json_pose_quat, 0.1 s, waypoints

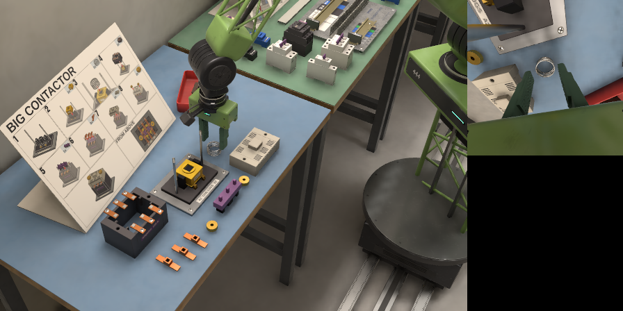R 851 42 32, 0 0 -100, 61 -79 0, 46. Base. Camera 1154 1017 1024, -24 -66 -71, -94 34 1
{"arm": {"position": [0.851, 0.042, 0.032], "rotation": [0.000, 0.946, 0.325, -0.001], "gripper": 0.046}, "base": [0.000, 0.000, 0.000]}

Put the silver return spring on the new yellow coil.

{"arm": {"position": [0.851, 0.042, 0.029], "rotation": [-0.001, 0.945, 0.326, -0.001]}}
